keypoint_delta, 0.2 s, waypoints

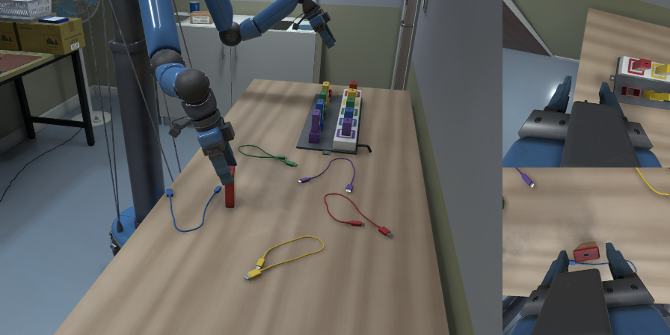R -53 534 971, 34 94 -2, -6 0 -100, 72. L 324 444 1887, 56 82 -14, -24 0 -97, 55. Base. Camera 1478, 0 48 88, 100 0 0

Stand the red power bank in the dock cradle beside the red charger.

R499509500500501500500501500 L500500500 B500500500
